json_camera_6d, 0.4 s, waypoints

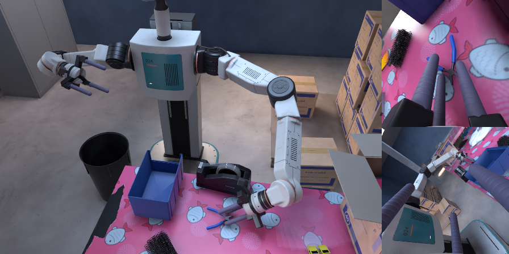R -361 -170 1177, 90 37 -23, -43 63 -65, 116. L 126 323 1086, -76 45 46, 38 -26 89, 39. Camera 982, -4 -76 -65
{"right": {"position": [-0.361, -0.170, 1.177], "rotation": [0.100, -0.684, -0.722, -0.426, 0.626, -0.652], "gripper": 0.116}, "left": {"position": [0.126, 0.323, 1.086], "rotation": [-0.523, -0.852, -0.024, 0.382, -0.259, 0.887], "gripper": 0.039}}

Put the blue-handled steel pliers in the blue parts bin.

{"right": {"position": [-0.361, -0.170, 1.178], "rotation": [0.100, -0.685, -0.722, -0.426, 0.626, -0.653], "gripper": 0.116}, "left": {"position": [0.126, 0.328, 1.090], "rotation": [-0.523, -0.852, -0.024, 0.382, -0.259, 0.887], "gripper": 0.039}}
